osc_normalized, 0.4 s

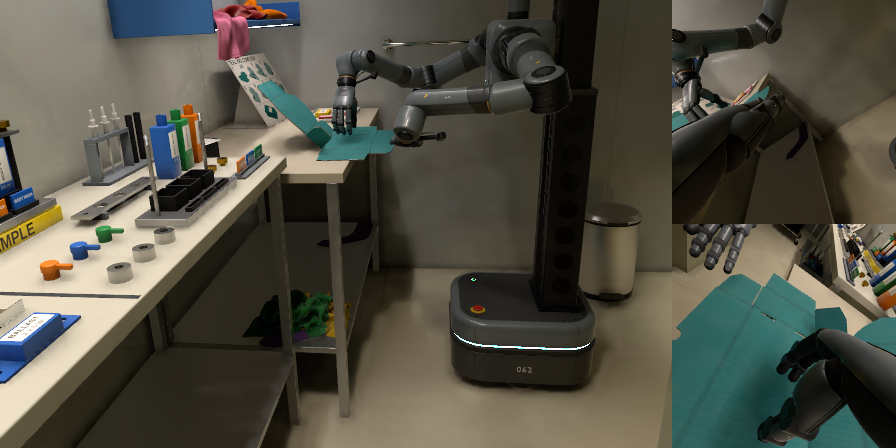R 573 -30 843, -4 -11 -99, 17 98 -12, 58, tips 17 3 124, 26 77 125, 6 78 124, -15 79 121. L 369 215 772, 7 -32 -95, -15 93 -33, 28, tips 58 -103 74, 33 -143 97, 6 -153 101, -22 -145 96. Base. Camera 285 1884 1187, 17 -93 -33, -99 -16 -5

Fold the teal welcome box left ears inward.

[0.007, 0.042, -0.030, 0.000, 0.000, 0.000, 0.20, 0.004, 0.116, -0.008, -0.004, -0.059, -0.007, 0.000, -0.027, 0.000, 0.000, 0.000, 0.000, -0.085, -0.328, -0.267, -0.116, -0.024, 0.143, 0.42, 0.000, 0.000, 0.000, 0.000, 0.000, 0.000, 0.000, 0.000, 0.000, 0.000, 0.000, 0.000, 0.000, 0.000, 0.000]
